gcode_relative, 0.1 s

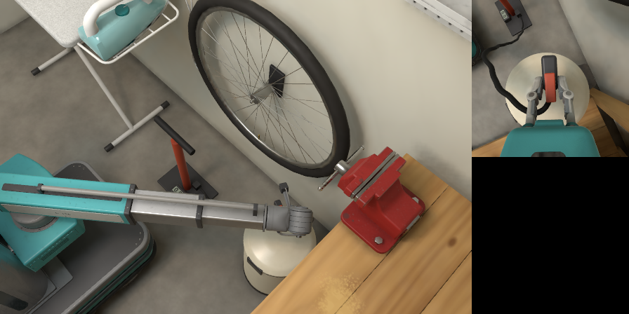R 612 -537 469, 19 46 -86, 91 -42 -2, 21. Camera 144 -825 1880, 32 34 -89, 72 -70 -1

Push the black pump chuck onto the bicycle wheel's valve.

G91 G1 X8.6 Y18.9 Z0.2 A0.0 B0.1 C-3.7 S0.2
